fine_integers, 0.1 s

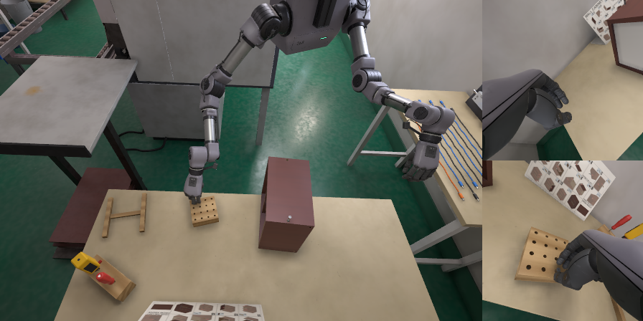R 342 -665 833, 0 0 -100, 83 -55 0, 15, tips 15 32 124, 22 62 126, 5 62 125, -11 40 66, -27 37 60. L 712 66 1112, 3 -2 -100, -76 65 -4, 16, tips 15 -31 124, 22 -62 125, 5 -62 125, -12 -63 122, -32 -64 110. Base. Camera 918 -746 1855, -54 28 -79, 42 91 3
34198,-66483,83272,27679,14838,-30,1498,1487,3205,12432,2179,6217,12561,500,6189,12525,-1128,3974,6560,-2692,3704,5971,71226,6622,111236,-13146,28349,-493,1633,1500,-3101,12436,2182,-6242,12529,500,-6226,12546,-1220,-6299,12154,-3155,-6369,10969,0,0,0

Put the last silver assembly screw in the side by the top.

34201,-66483,83271,27678,14837,-29,1737,1488,3053,12432,2192,6301,12564,500,6302,12529,-1176,3969,6572,-2673,3707,5980,71218,6610,111206,-13146,28350,-495,1695,1532,-3064,12415,2138,-6233,12605,500,-6240,12553,-1265,-6306,12156,-3119,-6373,10970,6,-3,1
